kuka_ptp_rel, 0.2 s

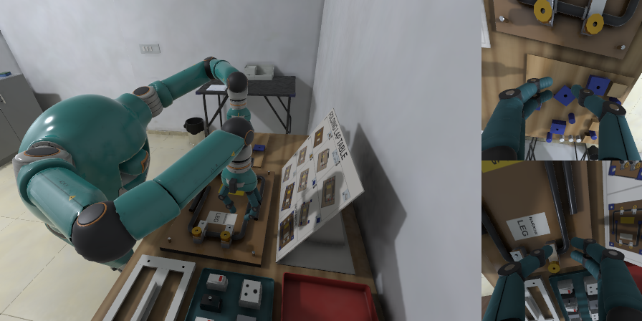R joints 112 58 -62 95 95 -101 73, 541 -137 93, 0 0 -100, 98 -18 -1, 27, tips 0 -22 145, 12 22 147, -12 22 147. L joints 120 82 -76 115 -75 91 -111, 467 227 102, 0 1 -100, -99 -14 0, 28, tips 0 23 146, 12 -22 147, -12 -22 146. Torso joints 348. Base. Camera 647 -591 563, -18 82 -55, 98 19 -4

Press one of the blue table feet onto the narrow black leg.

R: PTP_REL {A1 -1.28, A2 -1.30, A3 -0.31, A4 -0.49, A5 -1.62, A6 1.37, A7 -5.65}
R: GRIP(27.6)
L: PTP_REL {A1 -2.31, A2 8.25, A3 1.18, A4 3.45, A5 0.58, A6 -0.16, A7 -4.96}
L: GRIP(28.5)
